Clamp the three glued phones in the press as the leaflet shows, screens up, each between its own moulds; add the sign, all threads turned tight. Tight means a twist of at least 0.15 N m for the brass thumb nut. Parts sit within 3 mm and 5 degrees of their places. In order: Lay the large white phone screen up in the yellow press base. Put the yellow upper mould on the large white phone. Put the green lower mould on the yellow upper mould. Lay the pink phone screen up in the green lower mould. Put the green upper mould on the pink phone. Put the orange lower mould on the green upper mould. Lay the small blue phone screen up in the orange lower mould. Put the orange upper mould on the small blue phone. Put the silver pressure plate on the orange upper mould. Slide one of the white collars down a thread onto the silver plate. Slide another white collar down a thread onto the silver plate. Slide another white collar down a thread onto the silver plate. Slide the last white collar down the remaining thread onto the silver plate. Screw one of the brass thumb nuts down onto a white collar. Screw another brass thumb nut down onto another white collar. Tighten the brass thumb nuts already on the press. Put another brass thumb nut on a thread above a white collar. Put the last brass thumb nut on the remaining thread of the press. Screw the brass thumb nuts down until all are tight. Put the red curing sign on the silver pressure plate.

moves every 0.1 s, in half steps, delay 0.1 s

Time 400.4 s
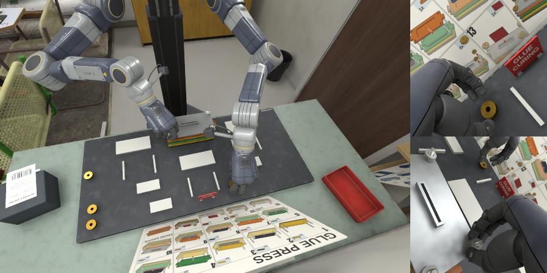C558 R476641340500600500576499435010t515534625i523558626m507560626r490542557l478541551e380606373 L532652301500600500491500600035t515478624i524428626m506428626r490460566l479461560e560606401

R498496500t500498500i500503500m500503500
R493488493500506502500t500497500i500505500m500504500
R484482484500512500500t500493500i500508500m500507500r500500502l500499502
R472486472500522500500t500490499i500510499m500510499r500500504l500499504
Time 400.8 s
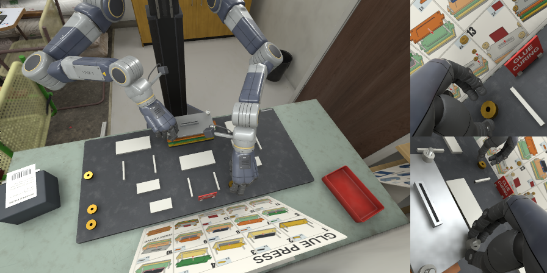C558 R475640339500600500575500434016t515531625i524562626m507563626r490542557l478541551e380606372 L532652301500600500491500600035t515478624i524428626m506428626r490460566l479461560e560606401

R458498457500532500500m500507499r500499503l500499503
R453504452500536500500t500496500i500505500r501497504l501499505
R453506452500536500500t500499500r500498504e491500507
R453506450500536500500r500499503l501500504e493498505
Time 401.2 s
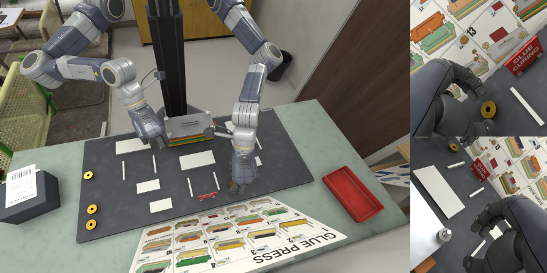C558 R467639330500600500559500419035t515522624i524571625m507572625r490540561l478539556e378606374 L532652301500600500491500600035t515478624i524428626m506428626r490460566l479461560e560606401

R453506452498536500500r500500502e496500503
R453508452498536500500l500500501e500500500
R453508450500536500500r500501501
R455508452500536500500r500501501
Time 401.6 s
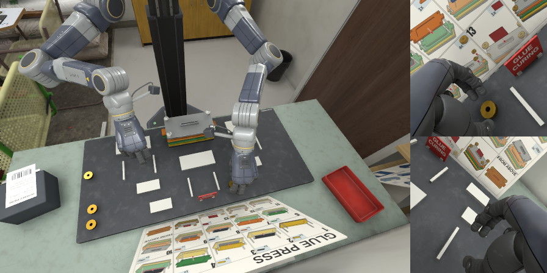C558 R456641319500600500534500406035t515522624i524572626m507572625r490539565l479539559e376606375 L532652301500600500491500600035t515478624i524428626m506428626r490460566l479461560e560606401

R455510452500536502500
R453510452498536502500
R455510452498536500500
R455510452500536500500e512494488
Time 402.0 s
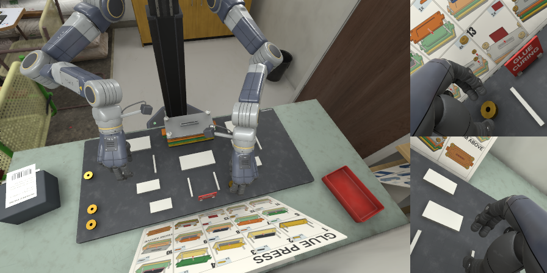C558 R446643307500600500507500400035t515522624i524572626m507572625r490540566l478539559e377607374 L532652301500600500491500600035t515478624i524428626m506428626r490460566l479461560e560606401

R453510452500536500500e514490486
R453510452498536500500e518494485
R455512454498536500500e520496485
R455514454498536502500
